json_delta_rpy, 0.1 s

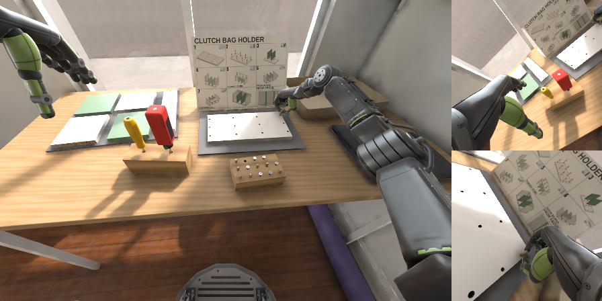R 709 -237 37, 6 4 -100, 81 58 7, 0, tips 18 37 106, 20 54 108, 6 45 62, -10 43 56, -22 42 51. L 383 280 306, 0 0 -100, -100 0 0, 96, tips 15 12 123, 21 -106 124, 4 -106 125, -13 -107 122, -28 -104 102. Base. Head 0 47. Camera 102 0 455, 68 0 -73, 0 -100 0

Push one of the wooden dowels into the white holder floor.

{"right": {"position": {"x": -0.5, "y": -0.1, "z": -2.1}}}
